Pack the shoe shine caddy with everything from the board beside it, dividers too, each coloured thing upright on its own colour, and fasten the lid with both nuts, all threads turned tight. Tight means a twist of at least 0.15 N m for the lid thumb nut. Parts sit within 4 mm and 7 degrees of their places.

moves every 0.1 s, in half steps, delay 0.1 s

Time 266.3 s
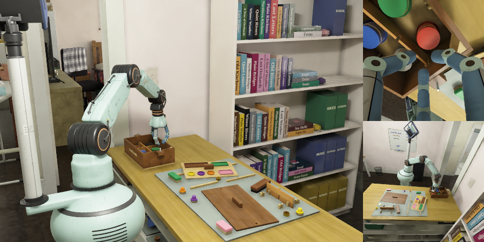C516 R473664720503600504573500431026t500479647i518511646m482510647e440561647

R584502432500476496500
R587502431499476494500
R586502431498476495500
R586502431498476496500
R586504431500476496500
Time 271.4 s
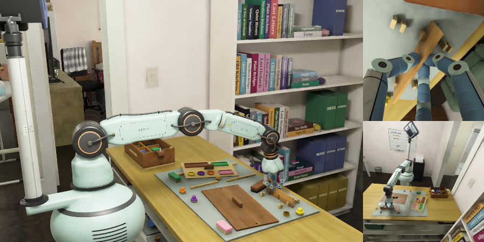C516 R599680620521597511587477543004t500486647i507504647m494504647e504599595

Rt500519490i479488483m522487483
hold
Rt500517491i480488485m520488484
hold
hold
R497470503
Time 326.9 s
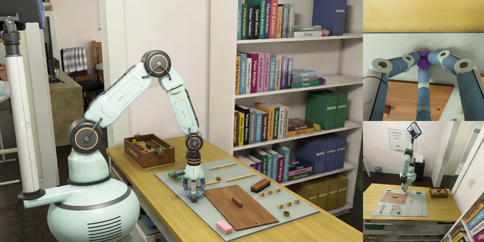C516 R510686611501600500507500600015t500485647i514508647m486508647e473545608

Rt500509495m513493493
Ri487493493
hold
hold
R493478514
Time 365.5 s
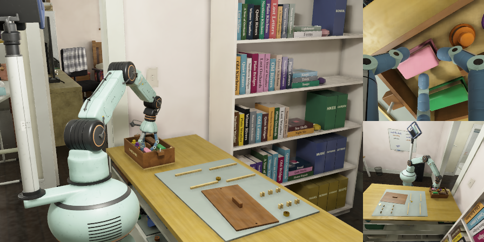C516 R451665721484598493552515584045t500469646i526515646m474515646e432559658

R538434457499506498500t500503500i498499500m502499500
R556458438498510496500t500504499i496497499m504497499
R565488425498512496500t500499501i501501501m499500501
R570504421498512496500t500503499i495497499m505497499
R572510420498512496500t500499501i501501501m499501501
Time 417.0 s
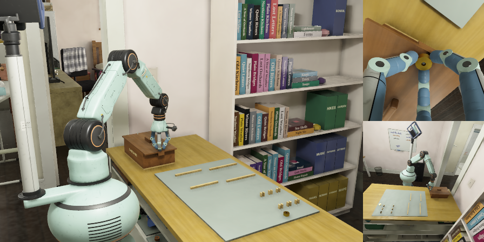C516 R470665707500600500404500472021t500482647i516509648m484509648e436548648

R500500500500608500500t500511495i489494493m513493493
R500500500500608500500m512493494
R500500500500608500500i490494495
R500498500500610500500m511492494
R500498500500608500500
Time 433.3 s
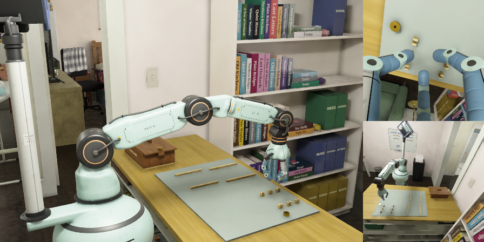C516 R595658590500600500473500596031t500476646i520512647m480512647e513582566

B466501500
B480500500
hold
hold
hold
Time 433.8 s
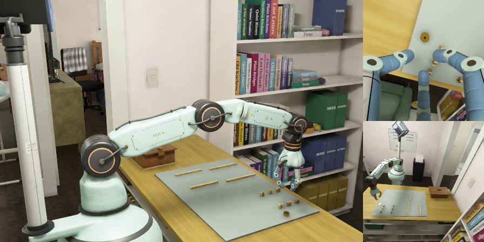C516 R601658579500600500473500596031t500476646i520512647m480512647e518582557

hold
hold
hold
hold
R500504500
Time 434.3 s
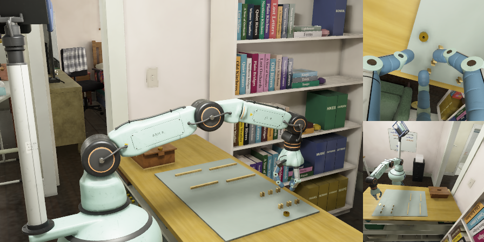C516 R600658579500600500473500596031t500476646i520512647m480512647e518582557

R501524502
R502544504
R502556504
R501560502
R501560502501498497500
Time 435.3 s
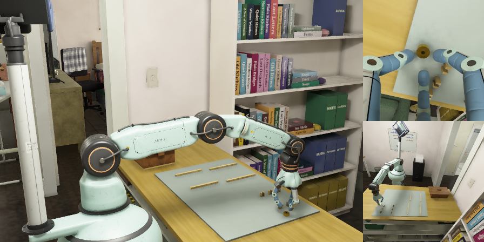C516 R601682580500600500472500596031t500476646i520512647m480512647e520594558

R500500500
hold
hold
hold
R502512499
R502526499
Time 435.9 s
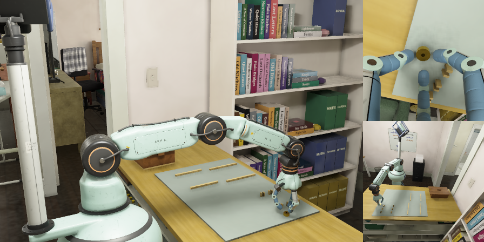C516 R601683580501600500472500596031t500476646i520512647m480512647e520595558

R499532498
R499528498500502500500
R500516500
R500506500500500500500
R500500500
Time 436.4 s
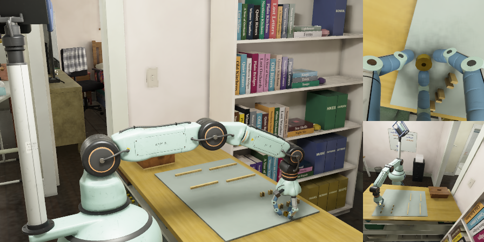C516 R601688580501600500472500596031t500476646i520512647m480512647e521599558

Rt500504500i495497499m504497500
hold
Rt500504500m504497500
Rt500504500i496497500m504497500
Rt500504500m505497500
Rt500502500i501500500m501500500
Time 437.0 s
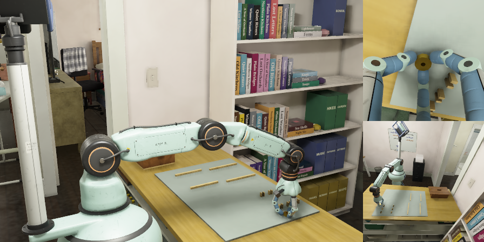C516 R601688580501600500472500596021t500481647i516509647m484509648e521599558

Rt500502499i496498498m505498498
Rt500506497i491496495m509495495
Rt500508496i488493494m512493493
Ri489494494m511493494
Ri490494495
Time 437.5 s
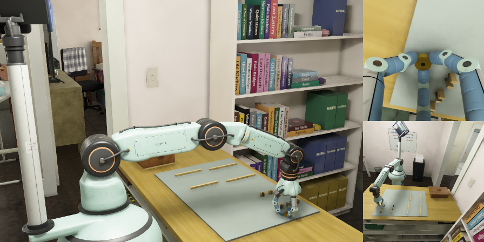C516 R601688580501600500472500596019t500482646i515509646m486508646e521599558

Rm510494495
hold
R499496503
R490478511500494500500
R475460522500488500500
R452462541500478500500
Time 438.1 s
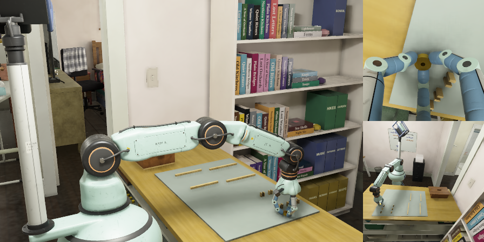C516 R600685581501600500469500595019t500482646i515508646m485508646e519592560

R432474559500470500500
R424480566498466501500
R421482568498464501500
R423484567501464502500
R424482566501464502500
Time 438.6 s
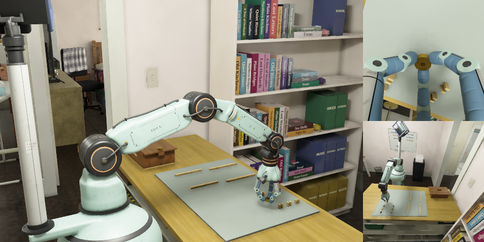C516 R579678599501600500440500580019t500482646i515508646m485508646e508573571

R423482567500464500500
R424482566498464501500
R423482569499464503500
R423482569501464502500
R426484566501466502500m509493495
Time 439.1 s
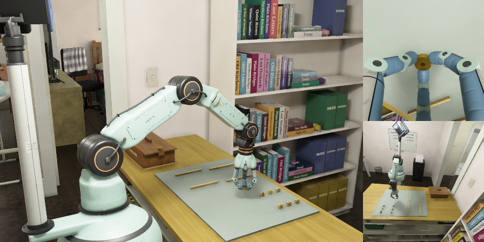C516 R560674616501600500419501558019t500482646i515508646m485508646e496562581

R424482566501466502500
R423482569500464500500
R423484567500464500500
R423484567501464502500
R424482566501464502500
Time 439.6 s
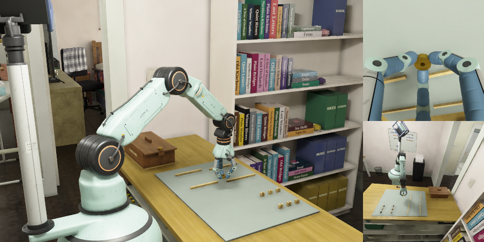C516 R539670634501600500404501528019t500482646i515508646m485508646e483557589

R423482569500464500500
R425482568500466500500
R424482566501464502500
R424484566501464502500
R424484566500466500500
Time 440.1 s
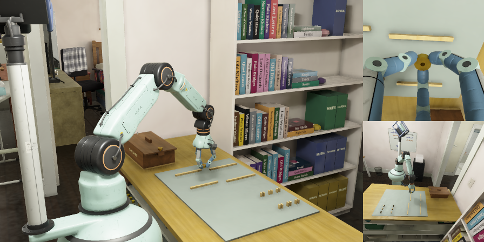C516 R518665653500600500400500494019t500482646i515508646m485508646e471555597

R424484566500464500500
R425484568501464502500
R424484566499466503500
R424484566500466500500
R424484566500464500500t500508496i492494496
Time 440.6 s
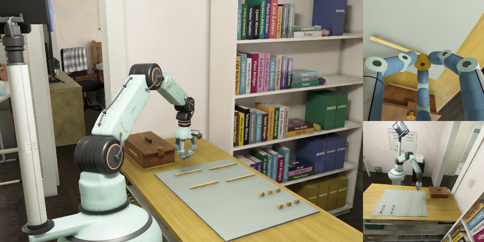C516 R497660671500600499407500462019t500482646i515508646m485508646e460558604

R423482569501464502500
R425484568501466502500
R428484565500466500500
R434486558500468500500
R443488549501474502500
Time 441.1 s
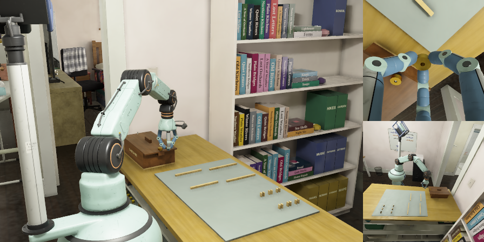C516 R475655691501600499427500432019t500482646i515508646m485508646e451566612

R458492538501482502500
R478496521503490501500
hold
hold
hold
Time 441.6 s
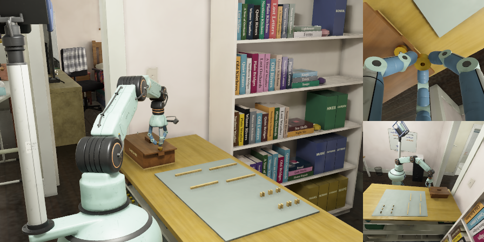C516 R470654696500600500433500425019t500482646i515508646m485508646e449570614

hold
hold
hold
R501500502
hold
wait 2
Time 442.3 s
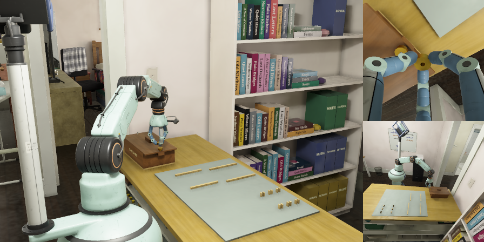C516 R470654696500600500433500425019t500482646i515508646m485508646e449570614

B503500500
B510500500
B520500500
B531500499
B541500499
B550500499
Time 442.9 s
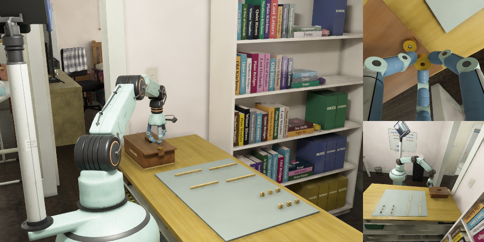C516 R466654705500600501433500426019t500482646i515508646m485508646e443570626

R499502503497500499500 B556499499
B561499499
B564500499
R498502501 B566500499
B566500499
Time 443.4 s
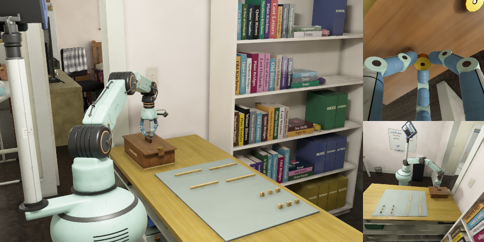C516 R453654735500600499433500426019t500482646i515508646m485508646e429571656

B566500499
B562500499
B556499499
B550499499
B542500499
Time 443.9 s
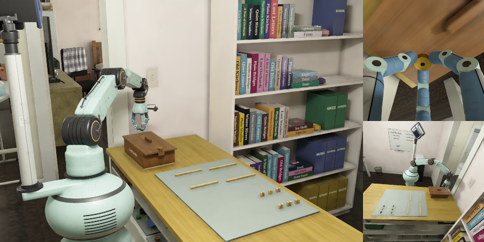C516 R439654765500600499433500426019t500482646i515508646m485508646e416571686

B533500500
B522500500
B511500500
hold
hold
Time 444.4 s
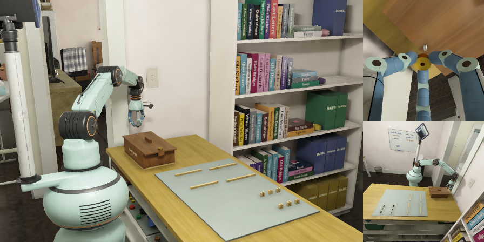C516 R433655777500600499433500426019t500482646i515508646m485508646e412571696

hold
hold
hold
hold
hold
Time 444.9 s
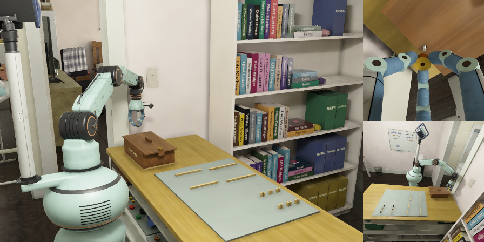C516 R434654776500600499433500426019t500482646i515508646m485508646e412571695

R500520496502500499500
R499536494504500500500
R500526496
R501508497
hold
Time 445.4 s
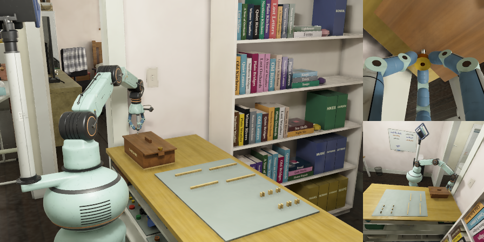C516 R434659776500600501433501426019t500482646i515508646m485508646e412570695

hold
R500502500
R501502497497500499500
R501504497
R500506500
R500506500
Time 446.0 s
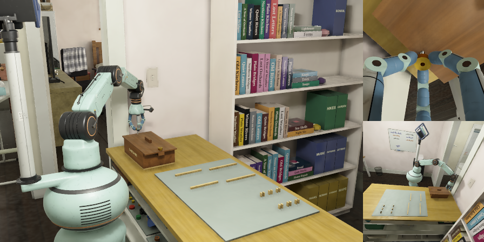C516 R434660775501600500433501426019t500482646i515508646m485508646e412571695

R500506500i492493495m509495495
R500506500
R500506500
R500504500
R500506500
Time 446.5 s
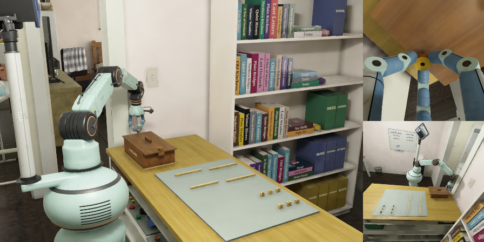C516 R434662775501600500433501426019t500482646i515507646m486508646e412572696

R500506500
R500500500
hold
Ri491495496m507494496
hold
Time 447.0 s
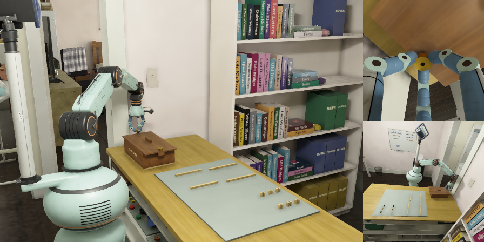C516 R434662775501600500433501426019t500482646i515507646m486508646e412572696

hold
hold
R500496500
R501492497
hold
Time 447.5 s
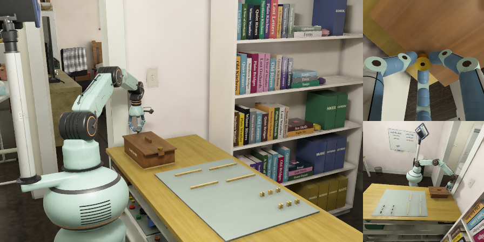C516 R434662775501600500433501426019t500482646i515508646m485508646e412571695

R500498500
hold
hold
hold
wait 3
R501502502501500502500
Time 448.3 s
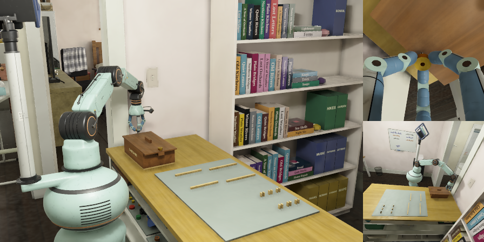C516 R434661775501600500433501426019t500482646i515508646m485508646e412571695

R501504502
R500506500
R500506500
R500506500
R500500500
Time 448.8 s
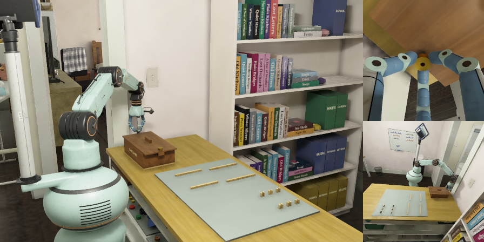C516 R434662775500600501433500426019t500482646i515508646m485508646e412572696

hold
hold
Rt501509496
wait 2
R500496500
R500492500
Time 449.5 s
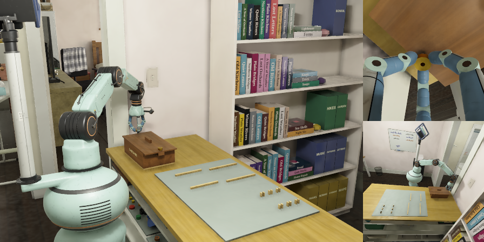C516 R434662775500600501433500426019t500482646i515508646m485508646e412572695

R500492500
hold
hold
hold
Rt501509496i491494495m507494497
hold
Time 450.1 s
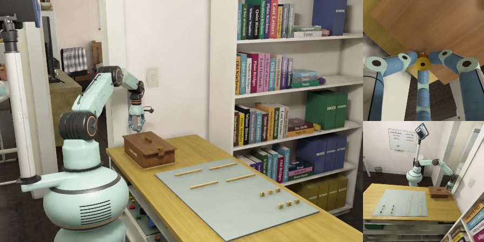C516 R434661775500600501433500426019t500482646i515508646m485508646e412571695

hold
hold
hold
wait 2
R498502501
R498504501
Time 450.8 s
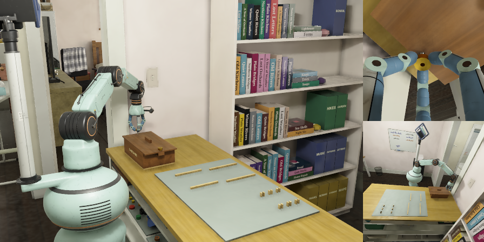C516 R434661775500600501433500426019t500482646i514508646m484508647e412571695

R498506501
R500506500
R500506500
R500504500
R500506500
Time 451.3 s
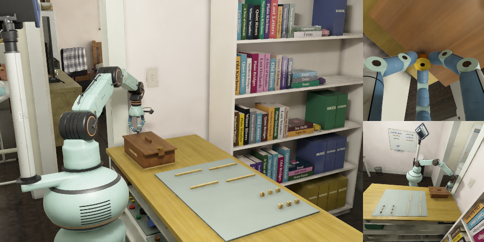C516 R434663775500600501433500426019t500482646i514508646m484508647e412572696

R500506500
R500506500i492494496m509494495
R500506500
R500506500
R500506500
